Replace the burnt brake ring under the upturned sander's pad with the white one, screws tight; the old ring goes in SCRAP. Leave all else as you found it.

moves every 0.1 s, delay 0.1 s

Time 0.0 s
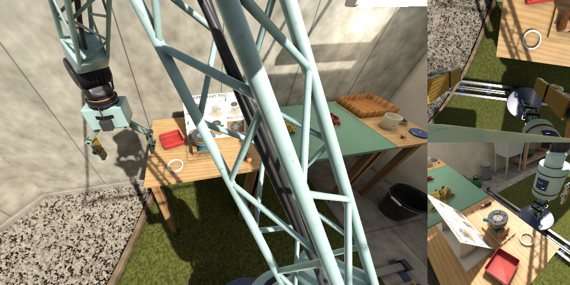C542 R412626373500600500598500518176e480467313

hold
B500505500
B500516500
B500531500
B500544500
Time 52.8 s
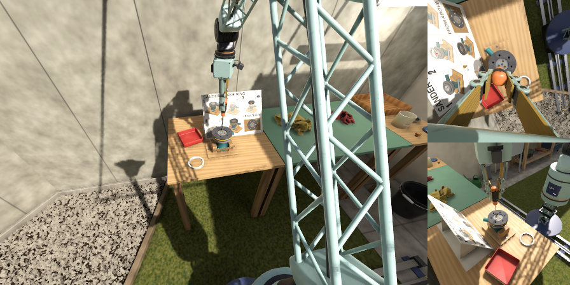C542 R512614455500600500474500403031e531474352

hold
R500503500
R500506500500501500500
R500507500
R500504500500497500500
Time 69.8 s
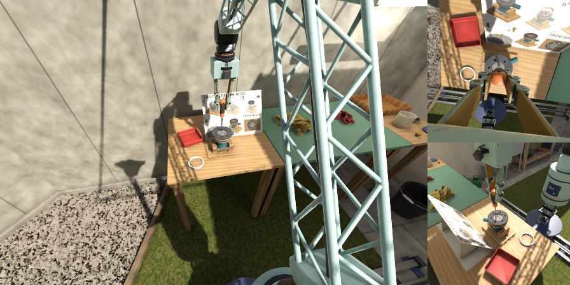C542 R512616455500600500596500527031e530475353

R500503500500458500500
R500503500500458500500
R500503500500459500500
R500503499501459500500
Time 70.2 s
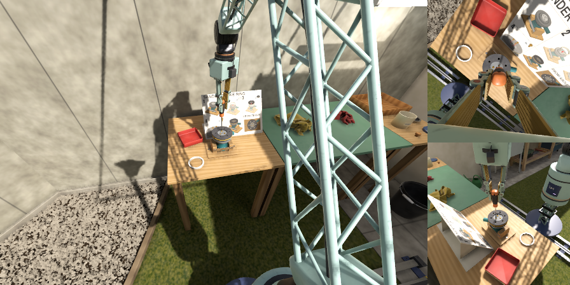C542 R512616455500600500563501578031e530475353

R500503499501458500500
R500503501500469500500
R500503501500485500500
hold
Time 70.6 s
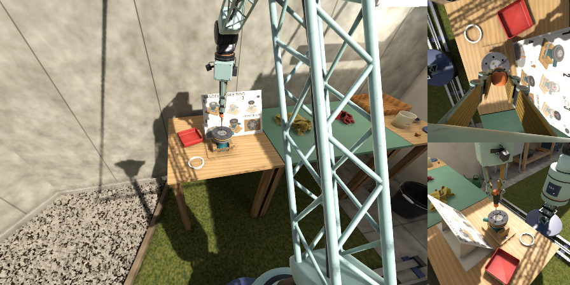C542 R512616454500600500513500599031e530475353

hold
R500502500
R500497501
R500493500500503500500
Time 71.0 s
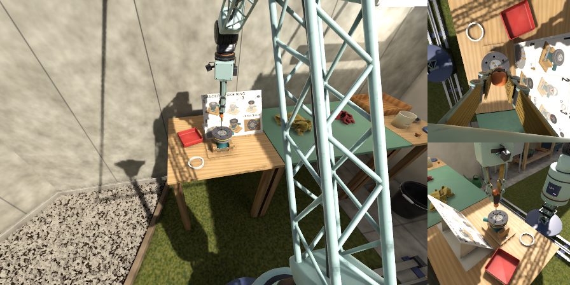C542 R512616454500600500509500600031e530475353

R500493499500517500500
R498497498500532499500
R497500498500540499500
R499500497500541500500
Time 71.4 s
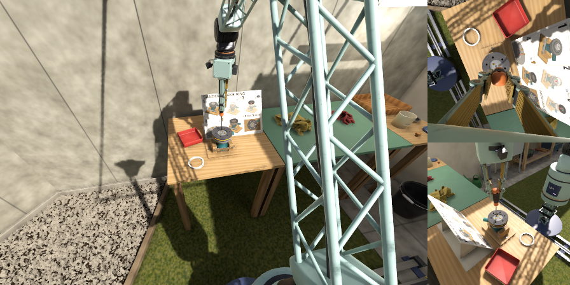C542 R511614454500600500533500594031e530474352

R499499497500541500500
R500499497500541501500
R498500497500541500500
R498500497500540500500
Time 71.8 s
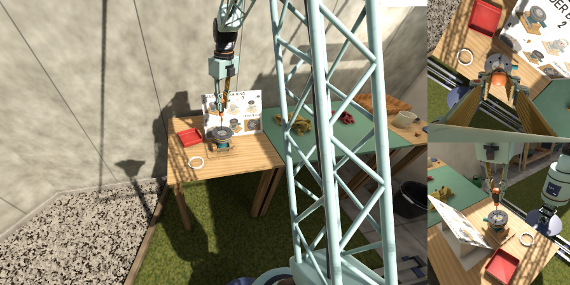C542 R511614453500600500581500558031e530473351

R498500497500541500500
R500500499499541500500
R500500499499541500500
R499500499499541500500
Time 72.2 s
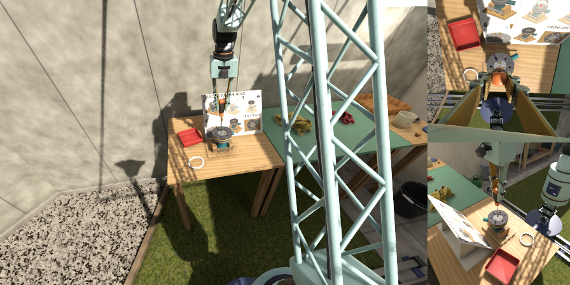C542 R510614452500600500600500501031e530473350

R499500497500541500500
R499500497501541500500
R500499496501541500500
R500499497500541500500
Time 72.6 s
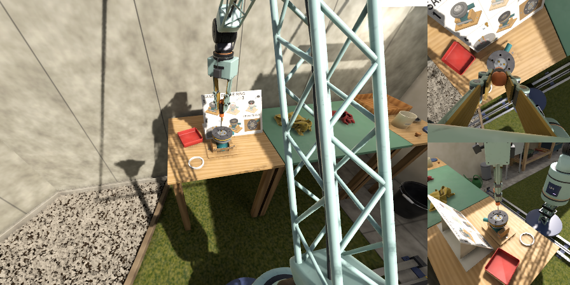C542 R510614451500600500582500443031e530473350

R500500499499541500500
R499500499499541500500
R500500497500541500500
R500501495501541500500
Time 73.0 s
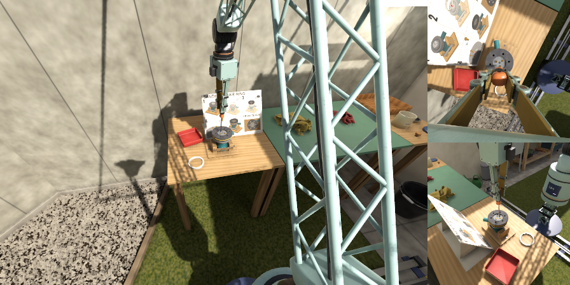C542 R510614450500600499535499406031e530472349

R499503496501541500500
R499503498500534500500
R500500500499517500500
hold
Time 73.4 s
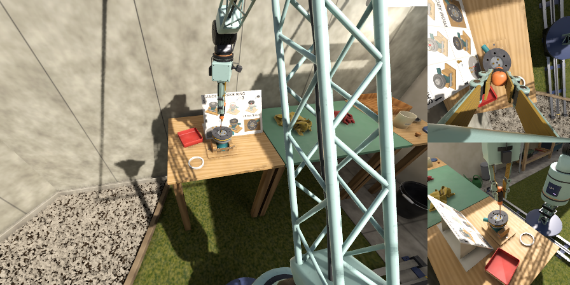C542 R510615449500600500478500402031e530471348

R500500500500500500500
hold
R500500500500501500500
hold
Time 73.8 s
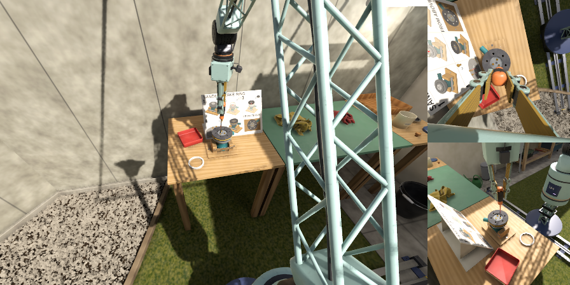C542 R510615448500600500474500403031e530472348

hold
R500503500
R500506500
R500507500
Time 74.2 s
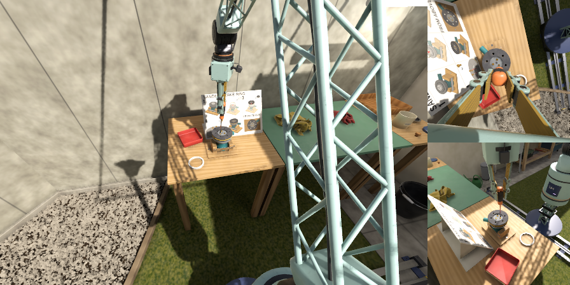C542 R510615449500600500473500404031e530472349

R500505500500497500500
R499503499500483500500
R499503499500468500500
R499503499500460500500
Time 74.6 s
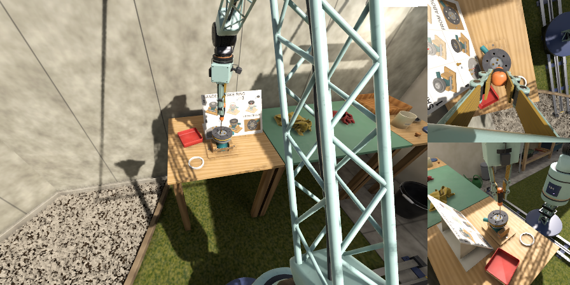C542 R510617449500600500483500401031e529472349

R499503500499458500500
R500502500499458500500
R500502500499459500500
R501502498500459501500
